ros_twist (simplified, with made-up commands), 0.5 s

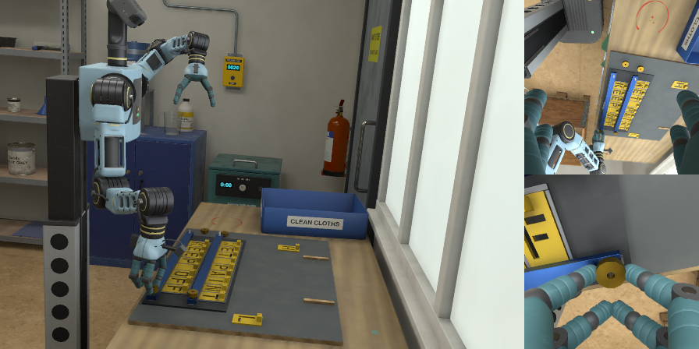R 213 -547 53, -8 1 -100, -36 -93 2, 19, tips 18 -18 131, 19 17 131, -19 6 127, -19 -6 127. L 302 140 444, -1 -34 -94, 100 0 -1, 112, tips 19 66 131, 19 -66 131, -19 -66 131, -19 66 131. Base. Camera 330 -1801 652, 12 97 -23, 99 -10 7

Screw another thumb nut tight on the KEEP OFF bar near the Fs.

right_twist: {linear: {x: 0.034, y: 0.014, z: 0.001}, angular: {x: 0.01, y: -0.01, z: -2.19}}
right_gripper: {position: 0.004}
right_thumb: {thumb_x: 0.000, thumb_y: 0.000, thumb_z: 0.000}
right_index: {index_x: 0.000, index_y: 0.002, index_z: 0.000}
right_middle: {middle_x: 0.000, middle_y: 0.003, middle_z: 0.002}
right_ring: {ring_x: 0.000, ring_y: -0.003, ring_z: 0.002}
left_twist: {linear: {x: 0.001, y: 0.001, z: 0.000}, angular: {x: 0.00, y: 0.00, z: 0.00}}
left_gripper: {position: 0.112}
left_thumb: {thumb_x: 0.000, thumb_y: 0.000, thumb_z: 0.000}
left_index: {index_x: 0.000, index_y: 0.000, index_z: 0.000}
left_middle: {middle_x: 0.000, middle_y: 0.000, middle_z: 0.000}
left_ring: {ring_x: 0.000, ring_y: 0.000, ring_z: 0.000}
cmd_vel: {linear: {x: 0.000, y: 0.000}, angular: {z: 0.000}}
